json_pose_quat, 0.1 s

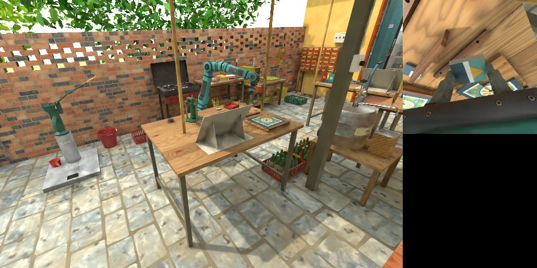R 165 -746 138, -18 -25 -95, 79 -61 1, 57. Base. Camera -1317 -1858 697, 52 72 -45, 79 -61 -5
{"arm": {"position": [0.165, -0.746, 0.138], "rotation": [0.072, 0.887, 0.434, -0.138], "gripper": 0.057}, "base": [0.000, 0.000, 0.000]}

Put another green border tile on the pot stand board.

{"arm": {"position": [0.125, -0.804, 0.112], "rotation": [0.040, 0.957, 0.241, -0.154], "gripper": 0.048}}
